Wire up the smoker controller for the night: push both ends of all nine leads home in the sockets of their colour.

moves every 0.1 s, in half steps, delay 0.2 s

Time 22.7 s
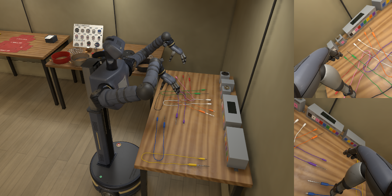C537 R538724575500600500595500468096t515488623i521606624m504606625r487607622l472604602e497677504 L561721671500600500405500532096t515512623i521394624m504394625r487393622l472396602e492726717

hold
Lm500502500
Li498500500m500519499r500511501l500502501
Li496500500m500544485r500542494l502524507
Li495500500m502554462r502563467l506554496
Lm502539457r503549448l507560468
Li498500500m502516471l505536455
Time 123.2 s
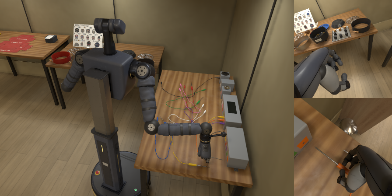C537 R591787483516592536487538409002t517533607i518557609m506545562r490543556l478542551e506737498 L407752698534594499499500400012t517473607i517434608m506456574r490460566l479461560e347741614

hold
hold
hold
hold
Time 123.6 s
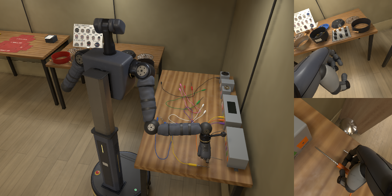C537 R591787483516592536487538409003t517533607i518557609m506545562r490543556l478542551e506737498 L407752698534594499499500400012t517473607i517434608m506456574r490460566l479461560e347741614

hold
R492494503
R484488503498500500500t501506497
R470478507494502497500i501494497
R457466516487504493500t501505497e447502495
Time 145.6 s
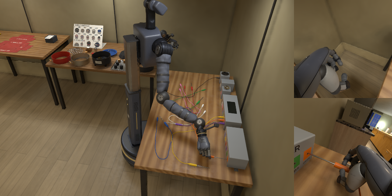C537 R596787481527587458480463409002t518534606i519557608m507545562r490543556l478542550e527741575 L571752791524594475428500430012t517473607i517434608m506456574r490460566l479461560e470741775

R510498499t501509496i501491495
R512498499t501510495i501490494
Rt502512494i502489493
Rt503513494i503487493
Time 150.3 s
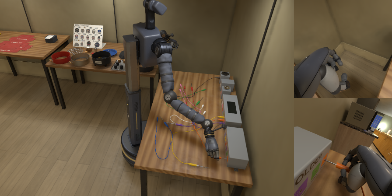C537 R609787478528587458481462409001t515535605i519557608m507545563r490543556l478542551e540738573 L570752791524594475428500431012t517473607i517434608m506456574r490460566l479461560e470741775

R538496498500498500500t506525484i506476482 L502500500
R526496500
R520496500t506524484i506476481
L504502500
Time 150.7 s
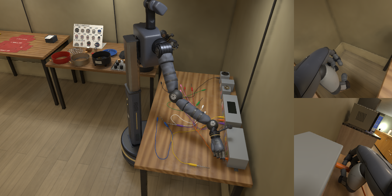C537 R616787477527587458482462409001t515536606i518557608m507545563r490543556l478542551e549735572 L571751791524594475428500431012t517473607i517434608m506456574r490460566l479461560e469741775

hold
hold
hold
hold
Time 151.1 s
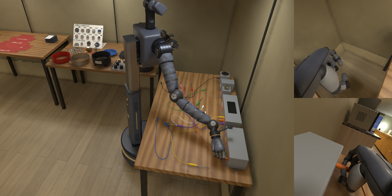C537 R617787477527587459481462409001t515536606i518557608m507545563r490543556l478542551e550735572 L570752791524594475428500431012t517473607i517434608m506456574r490460566l479461560e470741775

R512498501
R506498501
R502498502
R498498502
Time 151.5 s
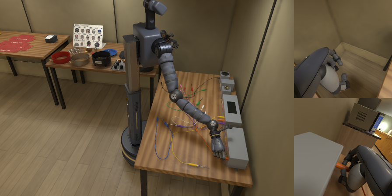C537 R617787477528587459482462409001t515536606i518557608m507545563r490543556l478542551e550735572 L570752791524594475428500431012t517473607i517434608m506456574r490460566l479461560e469741775

hold
R500498502 L502500502
R500498502
hold
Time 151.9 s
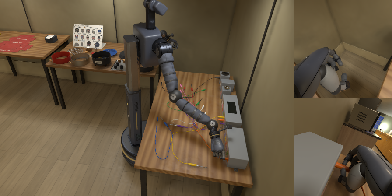C537 R616787477528587459482462409001t516536606i518557608m507545563r490543556l478542551e549736572 L571752791524594475428500430012t517473607i517434608m506456574r490460566l479461560e469741775

hold
hold
hold
hold
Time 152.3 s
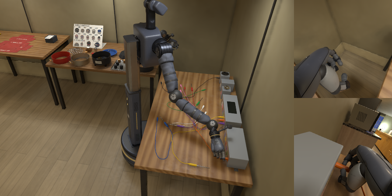C537 R616787477528587459482462409001t516536606i518557608m507545563r490543556l478542551e548736572 L571752791524594475428500430012t517473607i517434608m506456574r490460566l479461560e470741775

Rt504523484m500500499
R500498502t504520488i505479485l500500499
Rt504519488i505480485
Rt504521486i506478483
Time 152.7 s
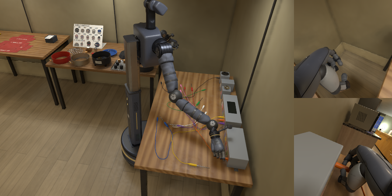C537 R616787477528587459482462409001t516536606i518557608m507545563r490543556l478542551e548736572 L571752791524594475428500430012t517473607i517434608m506456574r490460566l479461560e470741775

Rt503519488i505479485
Rt503517490i504481487
Rt502512493i503485490m500500499r500501499
R500500502t501506497i502492496
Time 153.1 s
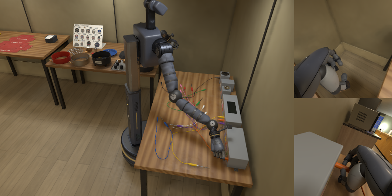C537 R616787477528587459482462409001t516535606i518557608m507545562r490543556l478542550e548736572 L571752791524594475428500431012t517473607i517434608m506456574r490460566l479461560e470741775

R502500502t499500500i499500500m500500501r500499500
R504500502t500499500i499501500m500500501r500499501
R504500500t500497500i499502499
Rt501496501i500503499 L500500500
R500500500t500493500i499507499m500499503r500499502l501499502
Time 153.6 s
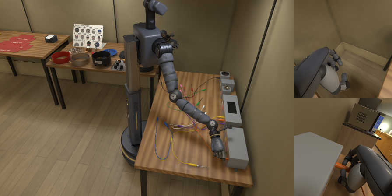C537 R616787477528587459482462409003t516534606i518560609m507545562r490543556l478542550e549736572 L571752791524594475428500431012t517473607i517434608m506456574r490460566l479461560e470741775

R496496502t500496500m500498507r500499504l501498505
R491488507t501498500m500498507r500497505l500499504
R486476521496496500500i500501500m500500506r500499506l500499506
R483464538494488501500m500500505r500500504e426520507
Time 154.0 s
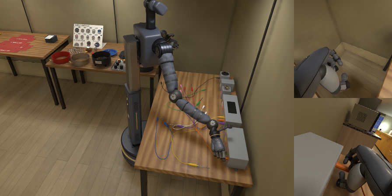C537 R616787478528587459482462409012t516528606i517566608m507543568r490542559l478540553e548736572 L571752791524594475428500430012t517473607i517434608m506456574r490460566l479461560e470741775

R482458564488474497500i500499500r500501503l501499504
R481456594484462496500r500500502l501500502
R482464614482454496500
R487474622481452494500r500499501e385508537
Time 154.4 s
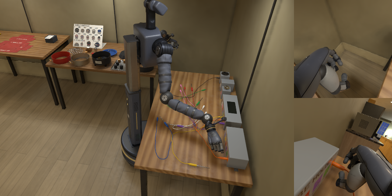C537 R613779489535583457495456410012t517528606i517566608m507543573r490541564l478539559e533740574 L571752791524594475428500430012t517473607i517434608m506456574r490460566l479461560e470741775

R492484625485454491500e399500535
R494490625491454493500r500500501
R496494625496454496500
R496498625500456498500
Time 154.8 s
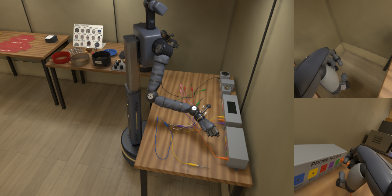C537 R611772516552576462522445420012t517528606i517566608m507543574r490540566l479539559e508743582 L571752791524594475428500430012t517473607i517434608m506456574r490460566l479461560e470741775

R496500625504460502500e442472505
R496502625507462505500e450462485
R497506625511464511500e465456467
R499510625514466517500e481452452
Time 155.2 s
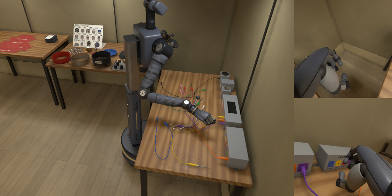C537 R610771544561577480546445430012t517528606i517566608m507543574r490540566l479539559e493739587 L571752791524594475428500431012t517473607i517434608m506456574r490460566l479461560e470741775

R501514622516468521500e502450438
R501520622519470526500e525454427
R501528620519472532500e547462425
R501534618519474534500e570474431
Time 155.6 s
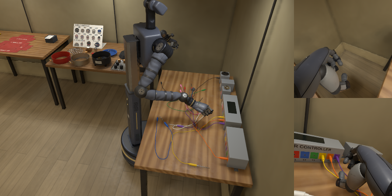C537 R610774572553585503568460439012t517528606i517566608m507543574r490540566l479539559e488729578 L571752791524594475428500430012t517473607i517434608m506456574r490460566l479461560e470741775

R502538606519476534500
R502540588517480531500
R502538564512484525500
R502536540508490517500
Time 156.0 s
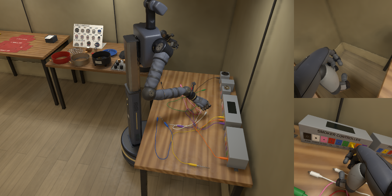C537 R609782598528593523585487450012t517528606i517566608m507543574r490540566l479539559e502724564 L571752791524594475428500430012t517473607i517434608m506456574r490460566l479461560e470741775

R502526520505494510500
hold
hold
R500500500
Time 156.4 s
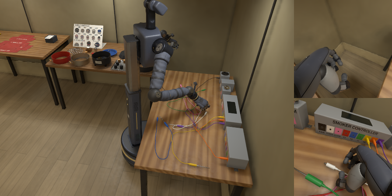C537 R609789606516594530589499455012t517528606i517566608m507543574r490540566l479539559e512725562 L571752791524594475428500431012t517473607i517434608m506456574r490460566l479461560e470741775

R507504511500502500500
R514510523500504500500e518524516
R519524526502506500500
R514536525502506500500
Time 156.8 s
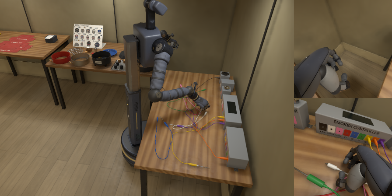C537 R610789608516594530589500454012t517528606i517566608m507543574r490540566l479539559e512726562 L571752791524594475428500431012t517473607i517434608m506456574r490460566l479461560e470741775

R507530515
R502518504
R500508500
R500502500
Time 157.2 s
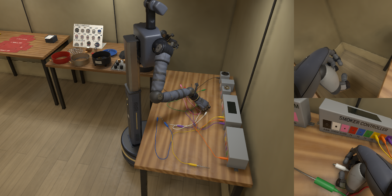C537 R613796612517594530587500452012t517528606i517566608m507543574r490540566l479539559e515733568 L571752791524594475428500430012t517473607i517434608m506456574r490460566l479461560e470741775

R500502500
hold
Rt500504500i500496500
Rt500505500i501495500 L500500500
Ri501495500
Ri501495500
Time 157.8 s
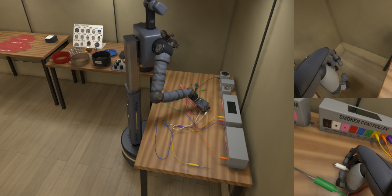C537 R613796612517594530587500452009t518530606i518564608m507543574r490540566l479539559e515734568 L571752791524594475428500431012t517473607i517434608m506456574r490460566l479461560e470741775

Ri500495500
Rt500502500i500495500
Rt500503500i501495500
Rt500501499i500499499
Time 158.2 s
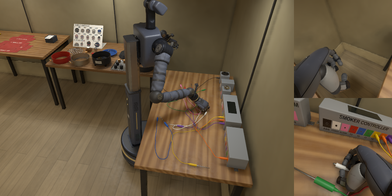C537 R613796612517594530587500452003t518533606i518558608m507543574r490540566l479539559e515734569 L571752791524594475428500430012t517473607i517434608m506456574r490460566l479461560e470741775

Rt501504498i501496497m500500498r500500498l500500498
Rt501507496i501493495m500500497r500500497
Rt500504498i501495498m500500497r500500497l501500497
Rt500501499i501498499m500500497r500500497
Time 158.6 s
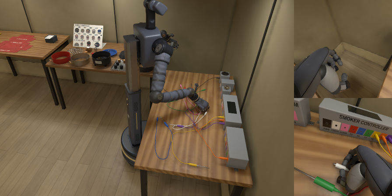C537 R613796612517594530587500452001t518534606i519556607m507543572r490540565l479539558e515734569 L571752791524594475428500430012t517473607i517434608m506456574r490460566l479461560e470741775

Rm500500497r500500497l501500498
Ri500498499m500500497r500500497l500500498
Rm500500497r500500497l500500498
Rt500502499i500496498m500500497l500501498
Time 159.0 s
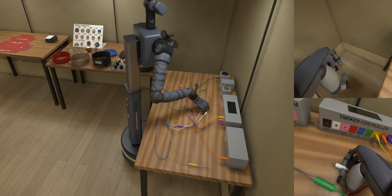C537 R613796612517594530587500452001t518534605i519557607m507543568r490540561l479539556e515734569 L571752791524594475428500431012t517473607i517434608m506456574r490460566l479461560e470741775

R500494500t500504498i501495497r500501498l500501498
R500484502500502502500m500501498l500501498
R505468508505506508500t500506498i501493497m500501498r500501498
R510452517507512513500t500505498l500501499
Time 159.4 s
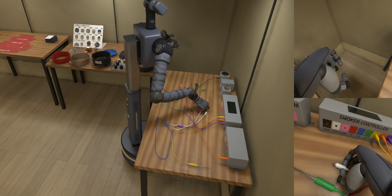C537 R613795612517594530587500451000t518535605i519556607m507543565r490541558l479540553e515734568 L571752791524594475428500431012t517473607i517434608m506456574r490460566l479461560e470741775

R516442539514522521500m500501499r499501499l500501499e551518509
R520442560521530526500e569538532
R525452578523534528500t501507497i502492496r499501499e578554561
R529462592524538526500t501509496i502491495r500501499e578562587
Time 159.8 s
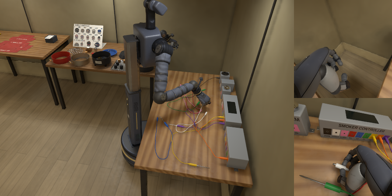C537 R615785618510593536579515441001t517535606i519556608m507545563r490542557l478542551e521735569 L571752791524594475428500430012t517473607i517434608m506456574r490460566l479461560e470741775

R530472602524540522500t501507497i501492496r500501499e572560606
R528482606522544516500t502509496i501491495e563552617
R528490608515548509500t501506497i501494497m500500499
R526498608511550505500
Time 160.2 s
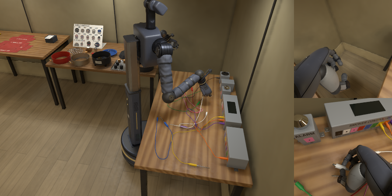C537 R621777639507586551555539426001t517535606i519556608m507545563r490543556l478542551e538748586 L571752791524594475428500430012t517473607i517434608m506456574r490460566l479461560e470741775

R526504608504550504500e549516616
R526510606498550502500e565496592
R525516600494552503500t501507497i501493496e565486592
R527522594490552503500e550482610
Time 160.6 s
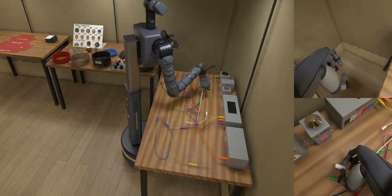C537 R628777663524583550522546414001t517535606i519556608m507545562r490543556l478542551e549755613 L571752791524594475428500430012t517473607i517434608m506456574r490460566l479461560e470741775

R525526578490544503500e536480605
R521526558492534503500i501492496e535476575
R519526532494522503500t502509496i502491495m500500501e534476539
R519522512496514502500t502511495i502489494e526484518
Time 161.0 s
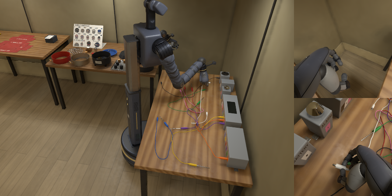C537 R634782682537587533489540409001t517535606i519556608m507545562r490543556l478542551e561751636 L571752791524594475428500430012t517473607i517434608m506456574r490460566l479461560e470741775

R512512501t502509496i502490495e513492507
R504504500t501507497i500493496
hold
hold
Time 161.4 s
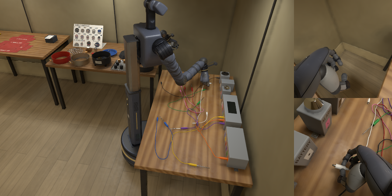C537 R638786684539588527480537409001t517535606i520555608m507545563r490543556l478542551e567747642 L571752791524594475428500430012t517473607i517434608m506456574r490460566l479461560e470741775

hold
hold
R514502497500502500500
R528504493500504500500
R543506492500508500500
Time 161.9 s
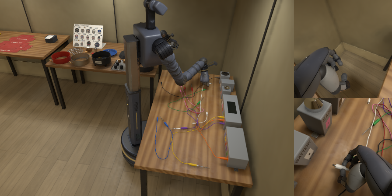C537 R638786685539588528480537409001t517534606i519555608m507545563r490543556l478542551e567747642 L571752791524594475428500431012t517473607i517434608m506456574r490460566l479461560e470741775

R555508491500510500500
R553504491500508500500t502508496i502492496
R543502492
R530500493502502498500t501507497
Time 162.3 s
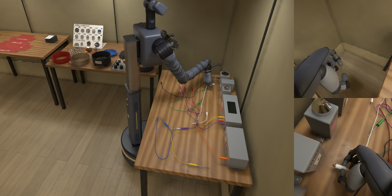C537 R647787683540588525475537411001t517534606i519555608m507545563r490543556l478542551e572743644 L571752791524594475428500430012t517473607i517434608m506456574r490460566l479461560e470741775

R518498496
R510498497
R508500499
R508500499
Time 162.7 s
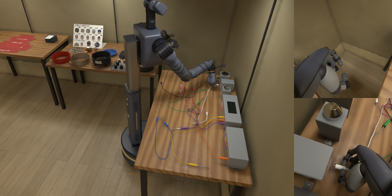C537 R654787681541588525473538411001t517534606i520555608m507545563r490543556l478542551e577740646 L571752791524594475428500430012t517473607i517434608m506456574r490460566l479461560e470741775

R508500499
R508500497
R508498497t502509495i500491495
Rt503511495i501490494
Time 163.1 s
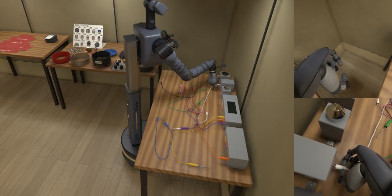C537 R656788681541588525473538411001t516534606i520555608m507545563r490543556l478542551e578739646 L571752791524594475428500430012t517473607i517434608m506456574r490460566l479461560e470741775

R508500499t504512494i502489493
Rt504513493i501487492
Rt504514492i499487492
Rt505515492i502486491
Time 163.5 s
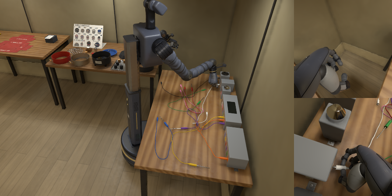C537 R656787681541588525474538411000t515535606i522555608m507545563r490543556l478542551e578738646 L571752791524594475428500430012t517473607i517434608m506456574r490460566l479461560e470741775

hold
Rt506518489i503483488
R506498499t507524484i504478483
Rt507525483i505477482
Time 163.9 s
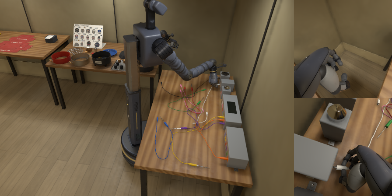C537 R657787681541588525474538411000t514535606i520555608m507545563r490543556l478542551e578738646 L571752791524594475428500430012t517473607i517434608m506456574r490460566l479461560e470741775

R508498499
R512498497
R514498497
R516496497
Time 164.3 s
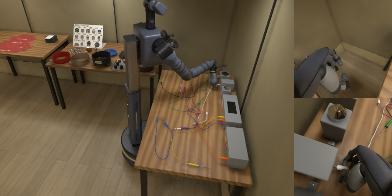C537 R657787681541588525474538411000t513536605i519555608m507545563r490543556l478542551e579738646 L571752791524594475428500430012t517473607i517434608m506456574r490460566l479461560e470741775

hold
R508500497
hold
hold
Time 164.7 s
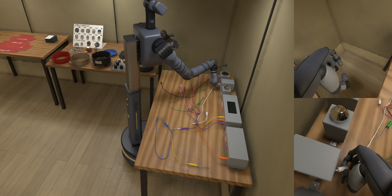C537 R658787681541587525474538411000t509537604i519554607m507545563r490543556l478542551e580737647 L571752791524594475428500431012t517473607i517434608m506456574r490460566l479461560e470741775

R506502497
hold
R508502497
hold
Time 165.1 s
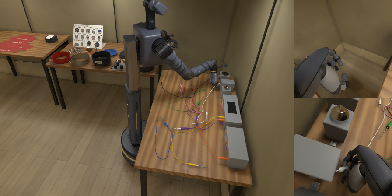C537 R659787681541587525474538411000t509537604i519554608m507545563r490543556l478542551e580737647 L571752791524594475428500431012t517473607i517434608m506456574r490460566l479461560e470741775

R510500497t514523485
R512500497
R514498497
R514498497
